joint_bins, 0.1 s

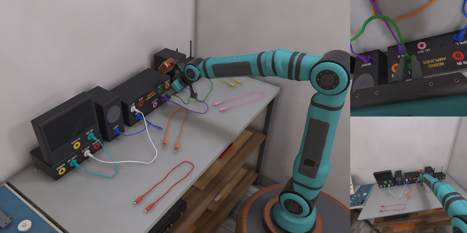R joints 4 -3 114 -1 28 1, 749 -44 105, 64 -4 -76, 7 100 0, 13. Camera -19 1035 955, 45 -66 -60, -83 -56 -2

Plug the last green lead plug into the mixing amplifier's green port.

128 129 127 128 128 128 0
